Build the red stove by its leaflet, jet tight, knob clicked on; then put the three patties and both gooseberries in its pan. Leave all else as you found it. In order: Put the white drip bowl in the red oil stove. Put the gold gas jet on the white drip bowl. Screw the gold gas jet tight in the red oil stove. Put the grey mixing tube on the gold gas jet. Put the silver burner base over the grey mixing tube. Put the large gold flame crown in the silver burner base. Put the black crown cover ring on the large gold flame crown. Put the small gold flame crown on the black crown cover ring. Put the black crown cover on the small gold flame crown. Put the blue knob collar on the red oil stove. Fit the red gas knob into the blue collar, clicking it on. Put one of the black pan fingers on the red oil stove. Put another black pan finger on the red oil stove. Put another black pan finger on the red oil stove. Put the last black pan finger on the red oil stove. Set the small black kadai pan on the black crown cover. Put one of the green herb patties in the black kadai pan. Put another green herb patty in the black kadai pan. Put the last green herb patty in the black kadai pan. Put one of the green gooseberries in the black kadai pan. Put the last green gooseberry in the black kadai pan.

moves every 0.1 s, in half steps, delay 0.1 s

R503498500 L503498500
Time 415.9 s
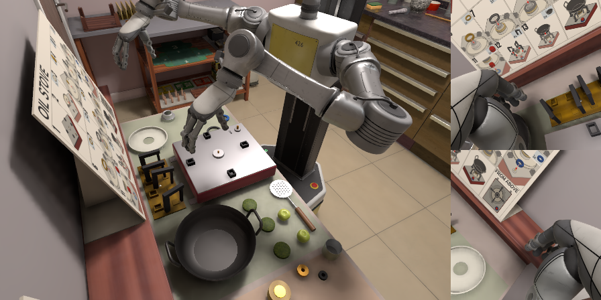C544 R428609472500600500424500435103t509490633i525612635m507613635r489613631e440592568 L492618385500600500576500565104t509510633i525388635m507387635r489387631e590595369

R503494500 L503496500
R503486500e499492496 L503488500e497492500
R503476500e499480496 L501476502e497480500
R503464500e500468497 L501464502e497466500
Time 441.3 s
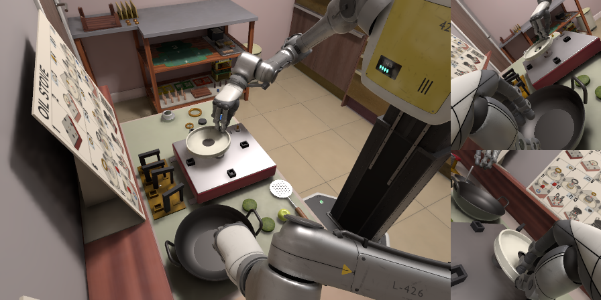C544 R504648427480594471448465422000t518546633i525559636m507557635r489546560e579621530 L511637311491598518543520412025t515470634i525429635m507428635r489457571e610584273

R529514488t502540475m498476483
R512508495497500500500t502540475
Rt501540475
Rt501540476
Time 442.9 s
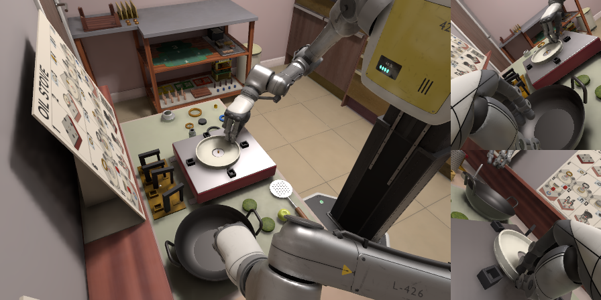C544 R511655423475593473449464422000t518546633i525559635m507556635r489546560e591630523 L511637311491598518543520412025t515470634i525429635m507428635r489457571e610584273

Rt499539476
R500504500t499539477
R500502500t499539477
Rt499539477
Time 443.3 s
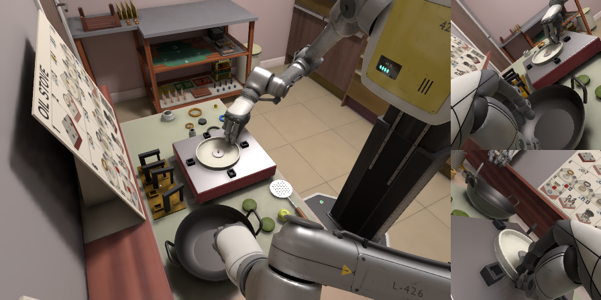C544 R511656423475593473449464422000t518546633i525559635m507556635r489546560e591631522 L511637311491598518543520412025t515470634i525429635m507428635r489457571e610584273

R503498500t499539477
Rt498539477
Rt498539477m498475483
Rt498539477
Rt498539477
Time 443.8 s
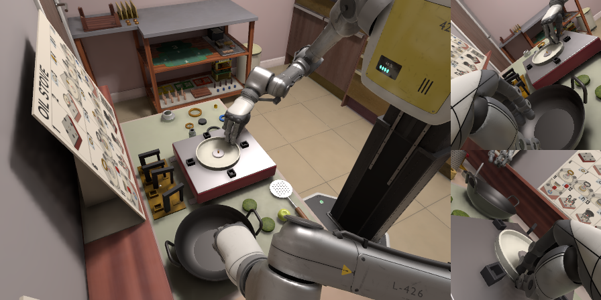C544 R511656423475593473449464422000t518546633i525559636m506556635r489546560e591631522 L511637311491598518543520412025t515470634i525429635m507428635r489457571e610584273

Rt498539477
R500498500t497523489i498486494m499485491
Rt500502499i500499499m500498499
Rt500499500i500501500m501500500
R503496500i499501500m501501500
R503494500i499501500
R501492502t500500499m500501500
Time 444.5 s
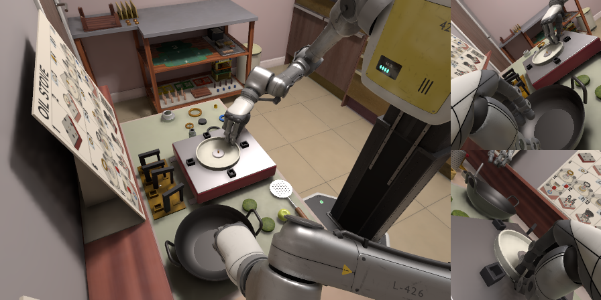C544 R511656423475593473449463422001t517543633i525561636m507558636r489546560e591631522 L511637311491598518543520412025t515470634i525429635m507428635r489457571e610584273

R501488502t500497499i500504499m500504499
R501482502t499491500i500508499m500510499r500498505
R499474508502498499500t498487501i501510500m500512500r500499506
R495468528503496497500t498491502i501506501r500499506
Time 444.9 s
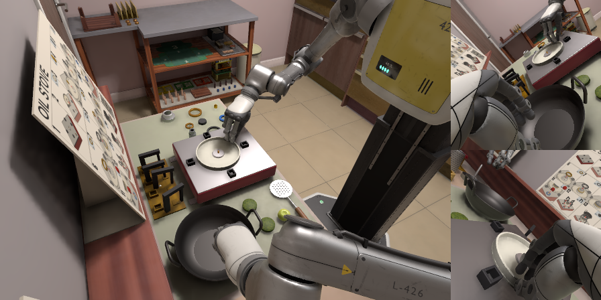C544 R511654423475593472449463422008t517539633i525565635m507563635r489546562e591630523 L511637311491598518543520412025t515470634i525429635m507428635r489457571e610584273

R486470554506494495500r500499506
R476482583509492492500
R472496600511490491500r500499503
R472508606511490491500
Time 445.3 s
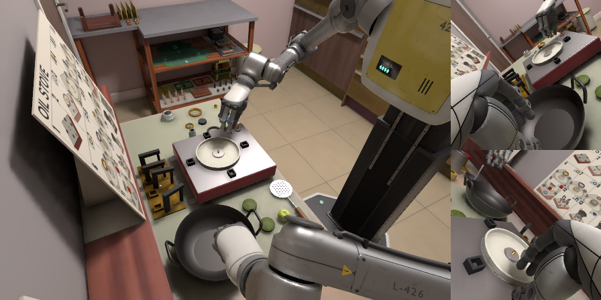C544 R508649434480595476451469419025t515530635i526571636m507571635r489544570e584617535 L511637311491598519543520412025t515470634i525429635m507428635r489457571e610584273

R472514606513490491500r500500501e464370562
R473516601513490491500e458368546
R474518599513490491500
R473518601513490491500
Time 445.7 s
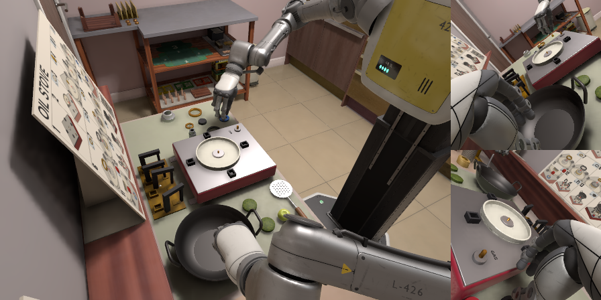C544 R502652456488598482456479413025t515530635i526571636m507572635r489543571e577588550 L511637311491598518543520412025t515470634i525429635m507428635r489457571e610584273

R472518606515490493500e440370501
R470518607515490493500e461422494
R475516603513490491500e490480498
R478514598513490491500e503512500
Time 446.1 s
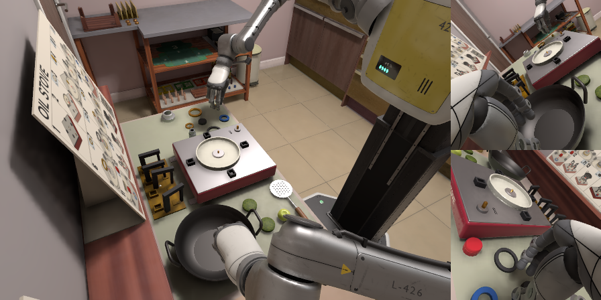C544 R496656479494599492462490408025t515530635i526571636m507572635r489543571e566562552 L511637311491598518543520412025t515470634i525429635m507428635r489457571e610584273

R482512584512490492500e502522499
R487510559509492495500e497522497
R494506534e495512497
R499502514503498497500e495508497
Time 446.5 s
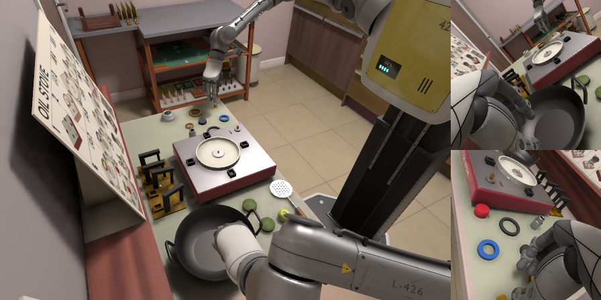C544 R492659497499600498468498405025t515530635i526571636m507572635r489543571e567565552 L511637311491598518543520412025t515470634i525429635m507428635r489457571e610584273

hold
R504498499
hold
R507506499
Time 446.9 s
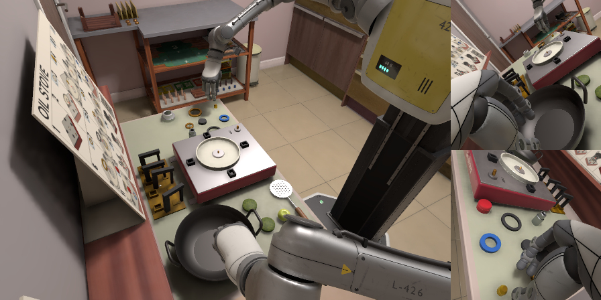C544 R491660499500600500469500405025t515530635i526571636m507572635r489543571e567566552 L511637311491598518543520412025t515470634i525429635m507428635r489457571e610584273

R511524501503502500500
R513542502
R511550501
R507546499
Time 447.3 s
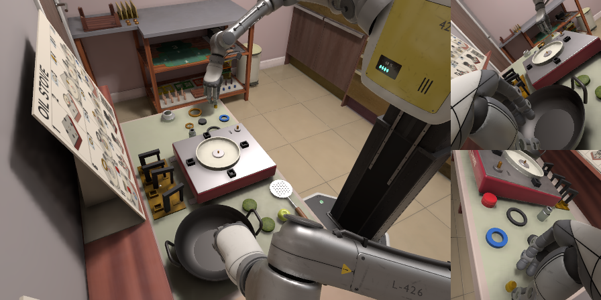C544 R493666499500600501468501405025t515530635i526571636m507572635r489543571e567569552 L511637311491598518543520412025t515470634i525429635m507428635r489457571e610584273

R503530500
R503516500
hold
R504500499
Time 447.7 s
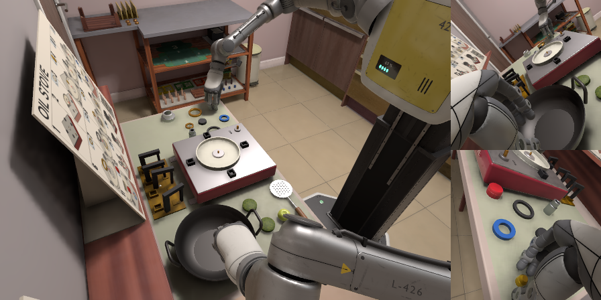C544 R493672499500600501468501405024t515530635i526570636m507572635r489543571e568576551 L511637311491598518543520412025t515470634i525429635m507428635r489457571e610584273

Ri500501500
R503500500
Rt501504500i500496500m500497500
Rt501506500i500495500m500495500
Ri500494500m500495500
Rt501506500i500493500m500495500
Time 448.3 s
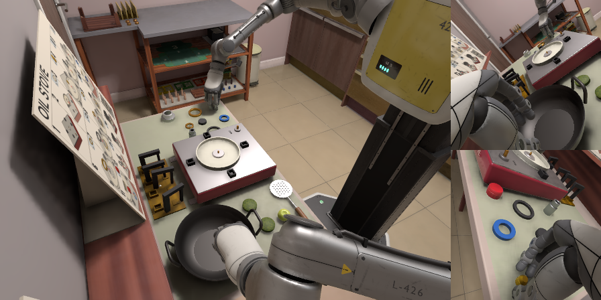C544 R493672499500600501468501405017t516534635i526568636m507568635r489543571e568576550 L511637311491598518543520412025t515470634i525429635m507428635r489457571e610584273

Rt501506500i500494500m500495500
Rt501506500i500493500m500495500
Rt500501499i500493499m500499499
Rt501505499i499496499m500498499
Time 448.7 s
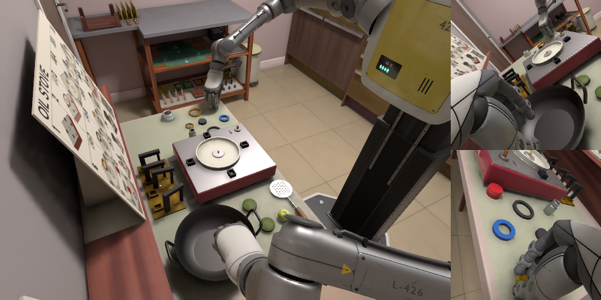C544 R493672499500600501468501405009t516537635i526561637m507564636r489543571e568576550 L511637311491598518543520412025t515470634i525429635m507428635r489457571e610584273

Rt502514495i498495497m500494497r500500498
Rt503522492i498492496m499490496r500500497
Rt503525491i498490496m499489495r500500497
Rt502522492i498489496r500500497
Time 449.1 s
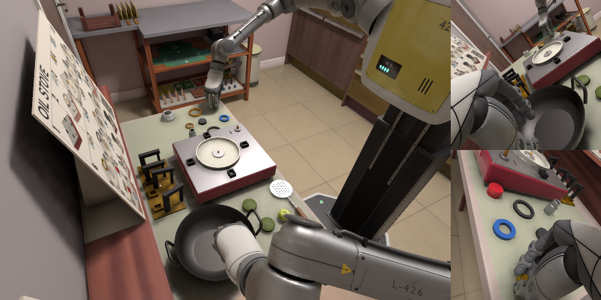C544 R493672499500600501468501405005t517540634i526560635m507563635r489543569e568576550 L511637311491598518543520412025t515470634i525429635m507428635r489457571e610584273

Rt502521492r500500497
Rt502521492m500488495r500500497
Rt502521492r500500497
R504496499t502521492r500501497
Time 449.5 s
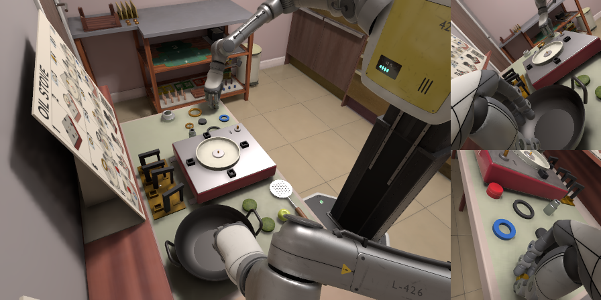C544 R493672499500600501468501405005t517540634i526559635m507563635r489544565e568576550 L511637311491598518543520412025t515470634i525429635m507428635r489457571e610584273

R503488497t502521492r500501497
R503476485t502521492r500501497
R505466459t502521492r500501498
R508462435t502521492
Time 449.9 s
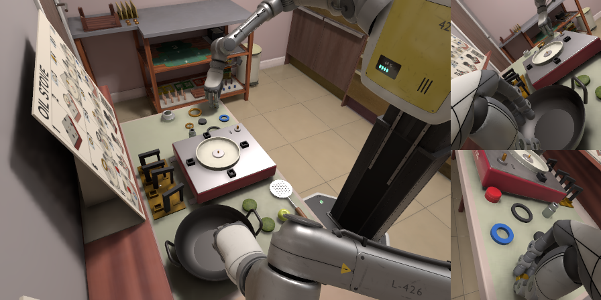C544 R493670497500600501468501405005t517540634i526559635m507564636r489545561e568574551 L511637311491598518543520412025t515470634i525429635m507428635r489457571e610584273

R510462413t502521492r500502499e472476492
R511464399t502521492
R512466393t501521492
R512466393t501521492
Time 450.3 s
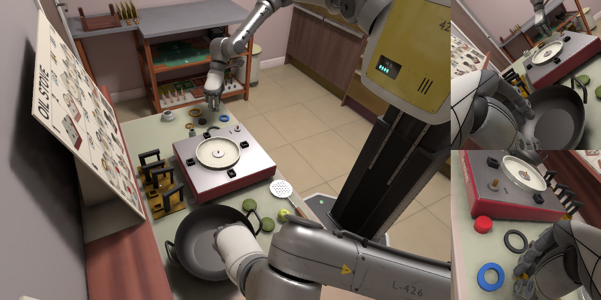C544 R495662478500600501468501405005t517540634i526559635m507564636r489547560e562569549 L511637311491598518543520412025t515470634i525429635m507428635r489457571e610584273

R513466392t501521492
R513466392t501521492m499487494
R511468396t501521492
R511468399t501521492
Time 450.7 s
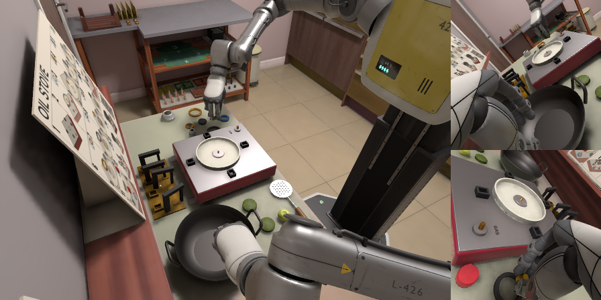C544 R496656455500600501468501405005t517540634i526559635m507564636r489547560e557578545 L511637311491598518543520412025t515470634i525429635m507428635r489457571e610584273

R511470399t501521492
R511474396497500500500t501521492
R512478393t501521492
R512482390t501521492
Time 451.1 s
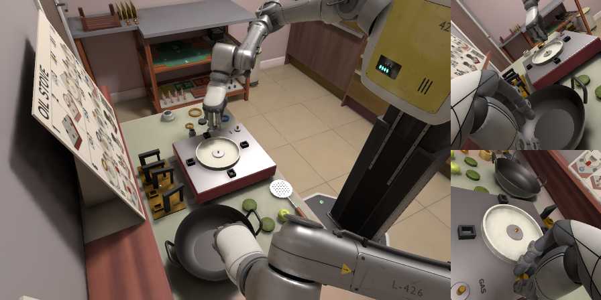C544 R498650431500600501467501405005t517540634i526559635m507563636r489547560e547594532 L511637311491598518543520412025t515470634i525429635m507428635r489457571e610584273

R512486390t501521492
R511490404t501521492
R510492431t501521492i497491496
R507494462t501521492
